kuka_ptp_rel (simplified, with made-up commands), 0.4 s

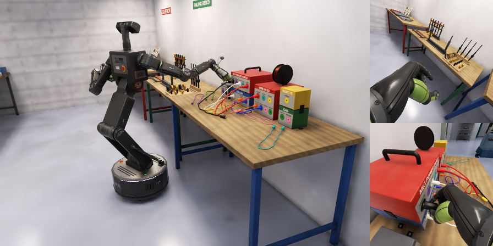R joints 58 31 -21 51 -13 -87 120, 626 -570 986, 52 -29 -80, -47 -88 1, 2, tips 7 40 121, 14 70 126, 7 45 63, -10 43 56, -22 42 51. L joints -43 4 81 126 99 -76 11, 160 442 971, 55 -60 -58, -74 -67 0, 19, tips 15 -23 124, 15 -71 125, 6 -43 74, -10 -41 65, -21 -39 60. Torso joints 449. Base. Camera -1281 -1877 1457, 67 66 -34, 69 -72 -5

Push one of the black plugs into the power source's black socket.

R: PTP_REL {A1 -3.41, A2 1.84, A3 1.23, A4 6.57, A5 0.93, A6 -3.03, A7 -0.54}
R: GRIP(2.8)
R: SET_thumb({thumb_x -12.5, thumb_y -36.5, thumb_z 19.8})
R: SET_index({index_x -10.3, index_y 51.7, index_z 25.7})
L: PTP_REL {A1 -0.14, A2 -0.24, A3 0.38, A4 -0.23, A5 0.55, A6 -0.23, A7 -0.49}
SET_base({forward 0.3, left -0.1, turn_left 0.07})
